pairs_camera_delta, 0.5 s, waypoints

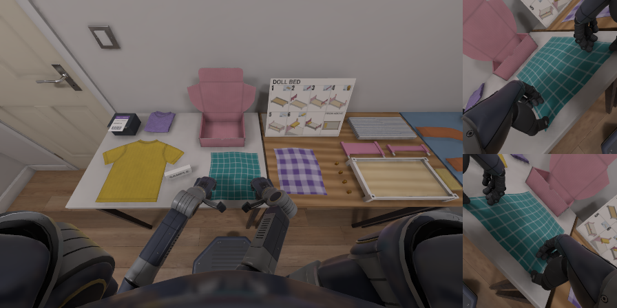R 110 177 715, 0 54 84, -25 -81 52, 31, tips 15 26 123, 21 70 125, 4 73 125, -12 70 122, -28 72 109. L -91 174 714, 0 54 84, -26 81 -52, 31, tips 15 -26 124, 21 -70 125, 4 -73 125, -12 -72 122, -27 -75 110. Base. Head 0 56. Camera 1486, 0 -56 -83

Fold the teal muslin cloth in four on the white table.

R: position x=+0 y=+1 z=+1 grip=-21 thumb thumb_x=+1 thumb_y=+19 thumb_z=-5 index index_x=+0 index_y=-11 index_z=-2 middle middle_x=+0 middle_y=-7 middle_z=-2 ring ring_x=+0 ring_y=-5 ring_z=+0 little little_x=+0 little_y=-5 little_z=+0 | L: position x=+0 y=+1 z=+1 grip=-16 thumb thumb_x=+1 thumb_y=-14 thumb_z=-3 index index_x=+0 index_y=+9 index_z=-2 middle middle_x=+0 middle_y=+6 middle_z=-1 ring ring_x=+0 ring_y=+8 ring_z=+0 little little_x=+0 little_y=+8 little_z=+0 | base forward=+0 left=+0 turn_left=+0.0
